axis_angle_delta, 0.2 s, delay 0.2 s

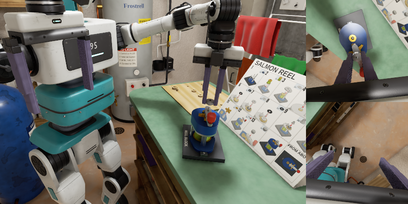R 297 -225 290, 0 0 -100, 0 -100 0, 128. L 535 106 203, 0 0 -100, 97 23 0, 23. Base. Camera 670 -462 476, -46 76 -45, 85 52 1

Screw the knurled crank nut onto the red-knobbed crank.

right position: 0.0 0.0 0.0
left position: 0.0 0.0 -0.6; rotation: -0.45 -0.15 -0.88 0.1; gripper: 1.1
base: 0.0 0.0 0.0
